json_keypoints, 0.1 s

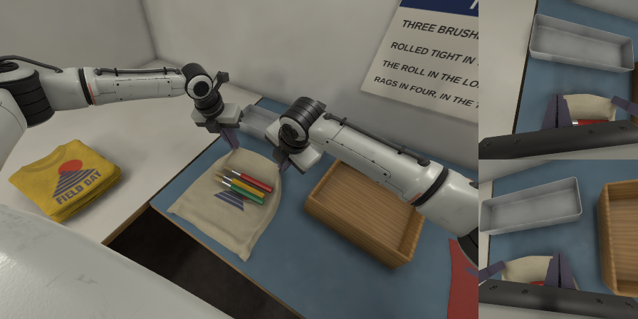R 562 87 52, 36 9 -93, -38 -89 -24, 2. L 582 257 52, 31 -20 -93, 8 -97 23, 2. Base. Head 25 48. Camera 141 33 528, 61 28 -74, 42 -91 0
{"right": {"points": [518.5, 76.4, 163.6, 566.0, 97.1, 54.8, 557.6, 77.5, 49.6]}, "left": {"points": [544.9, 280.7, 164.1, 583.1, 246.6, 55.0, 581.3, 268.0, 50.0]}, "base": [0.0, 0.0, 0.000], "head": [0.438, 0.838]}

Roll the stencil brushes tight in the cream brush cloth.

{"right": {"points": [508.8, 75.2, 174.3, 557.7, 98.6, 66.6, 546.4, 79.4, 59.8]}, "left": {"points": [536.0, 287.1, 174.4, 574.8, 248.8, 66.9, 570.1, 270.7, 60.0]}, "head": [0.441, 0.837]}
